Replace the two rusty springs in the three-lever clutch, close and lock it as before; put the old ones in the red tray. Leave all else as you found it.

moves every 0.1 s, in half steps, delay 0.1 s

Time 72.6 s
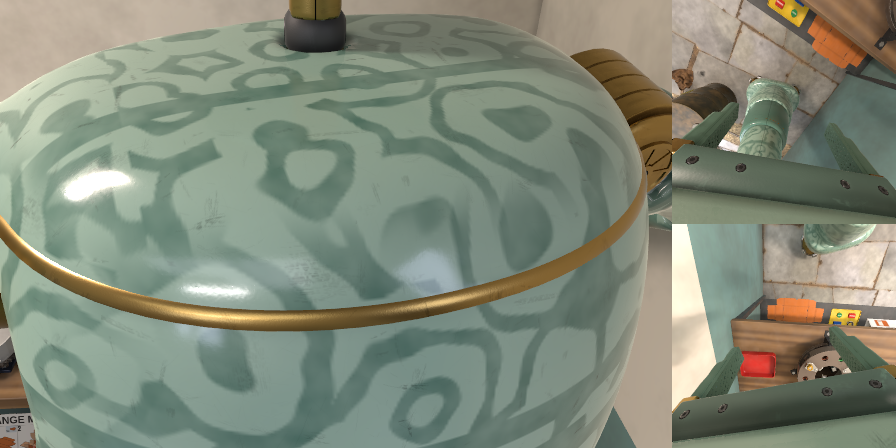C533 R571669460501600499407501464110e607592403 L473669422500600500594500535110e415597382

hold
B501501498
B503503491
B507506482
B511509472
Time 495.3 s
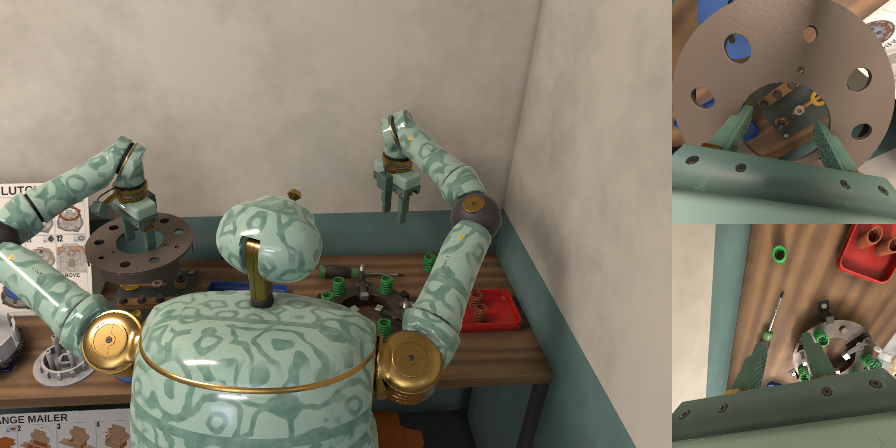C533 R537700561500600500556500417046e567657496 L396704535500600499430500571078e348667485

hold
L501498497
hold
hold
hold
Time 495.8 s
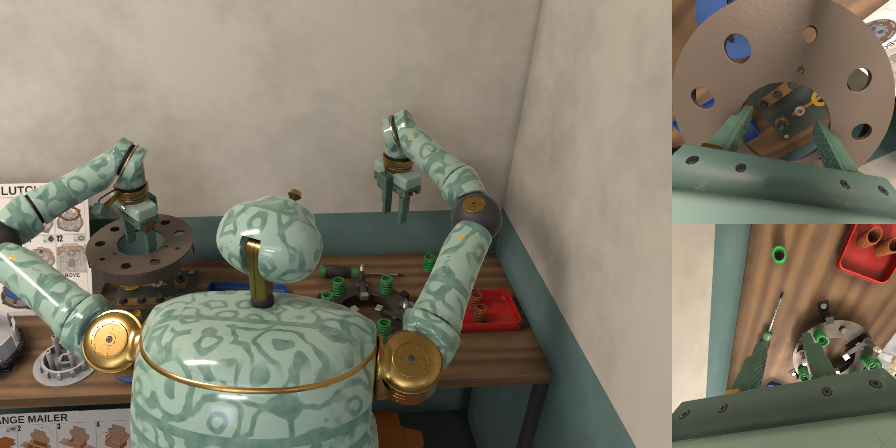C533 R537700561500600500556500417046e567657496 L396706535500600499430500571078e347668485

hold
L501488496
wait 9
R537518517500518500500
R571538538500538500500
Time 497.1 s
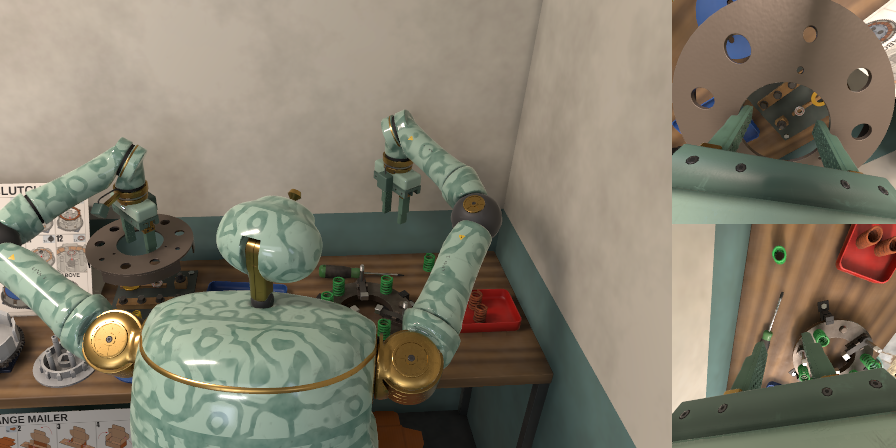C533 R537700561500600500556500417046e567657496 L396705535500600499430500571078e347668485

R591550546498546501500
R588548545500546500500
R578554540500542500500
R566564533500536500500
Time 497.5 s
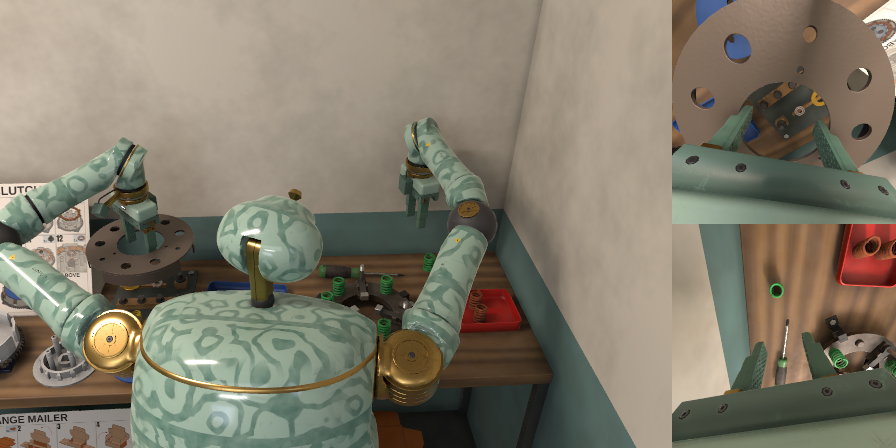C533 R553710570500600499530499405046e566664500 L396705535500600499430500571078e347668485

R541576522502522499500
R518576509502508499500
R504548499
hold
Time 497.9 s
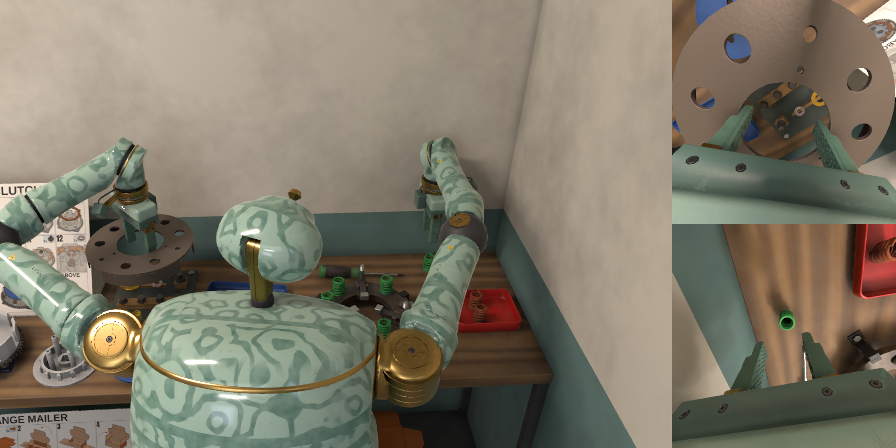C533 R562725576499600499513499401046e565674504 L396705535500600499430500571078e347668485

hold
hold
hold
R501498497
hold
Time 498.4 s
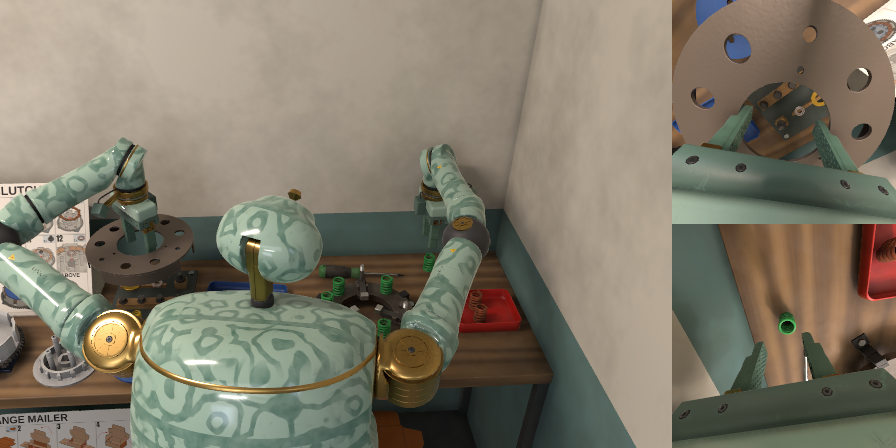C533 R562727575500600499513499401046e566675503 L396705535500600499430500571078e347668485

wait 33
R506530492
R508560487
R509564489
R504548494
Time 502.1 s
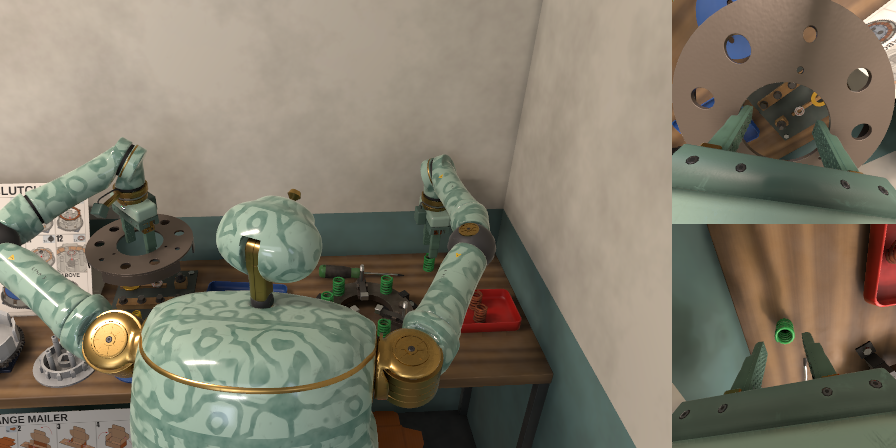C533 R563735574500600499513499401046e569678502 L396705535500600499430500571078e347668485

R501538496
R499536496
R499522498
hold
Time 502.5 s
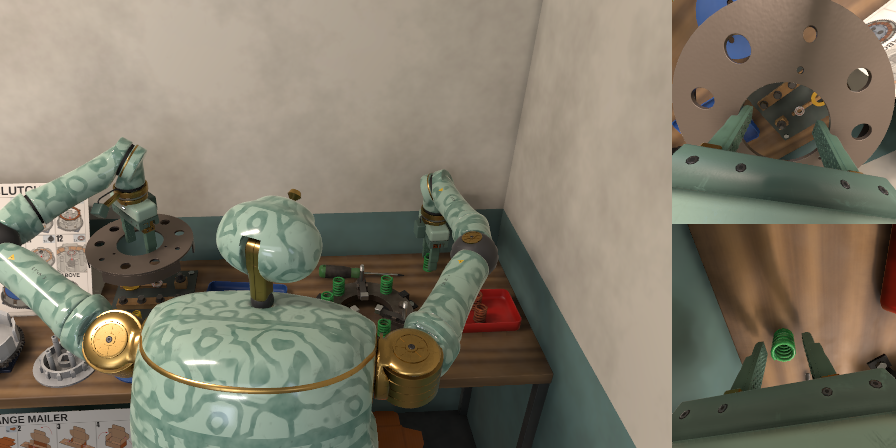C533 R564744574500600499513499401046e570683502 L396705535500600499430500571078e347668485

hold
R501496497500500500460
R501498497500500500460
R501498497500500500472
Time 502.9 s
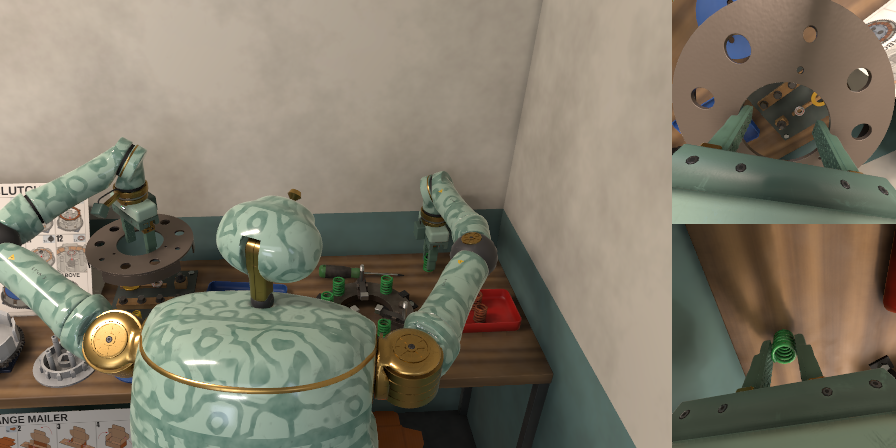C533 R564744574500600499513499401028e570683502 L396705535500600499430500571078e347668485

hold
R501496497
R501486497
R501474497
R501456496
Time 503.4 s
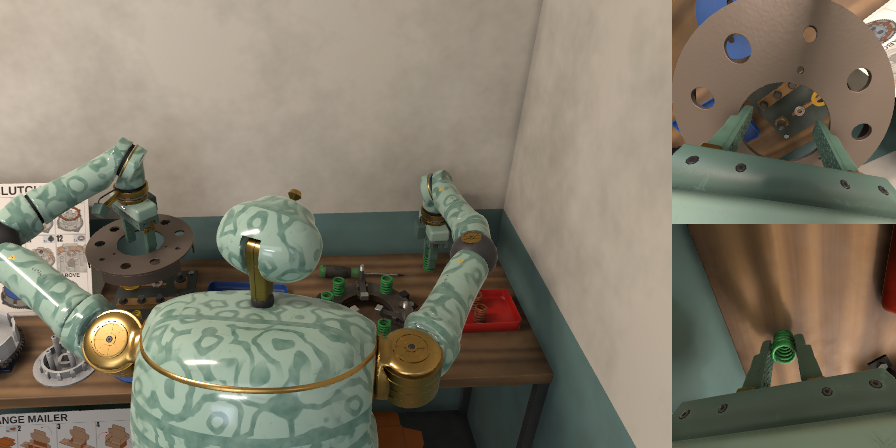C533 R564743574500600499513499401028e570683502 L396705535500600499430500571078e347668485

R501446496
R501440497
R499444498
R501462497
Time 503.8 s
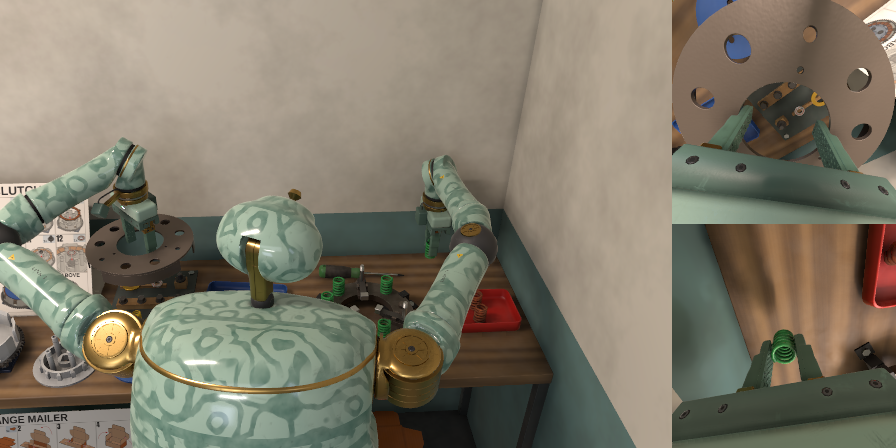C533 R564732574500600499513499401028e569678502 L396705535500600499430500571078e347668485

hold
hold
hold
hold
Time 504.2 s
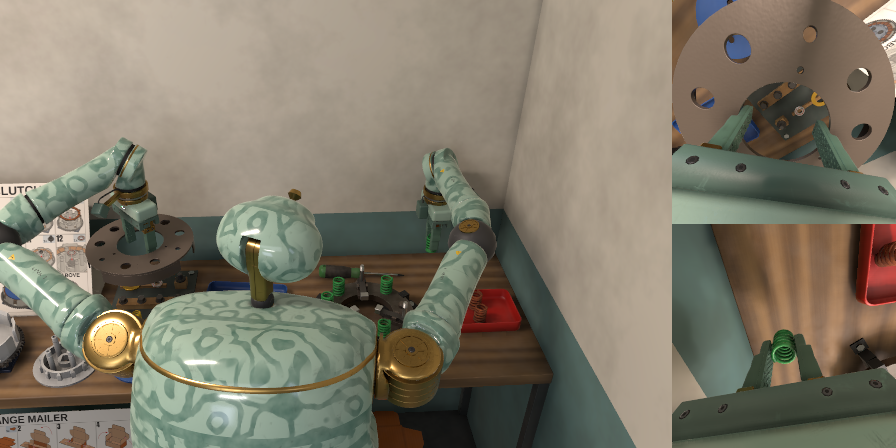C533 R564729574500600499513499401028e568676502 L396705535500600499430500571078e347668485

hold
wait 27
R501446496500466500500
R497402490500430500500
R484400463502414499500
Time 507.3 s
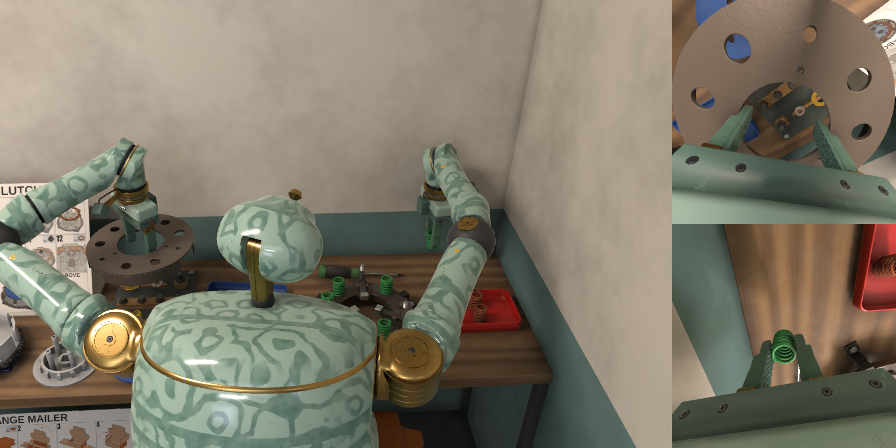C533 R564722574499600499529499404028e568674502 L396705535499600499430500571078e347668485

R471436432500412500500
R463466405500412500500
R453486389499414503500
R449496382499416503500
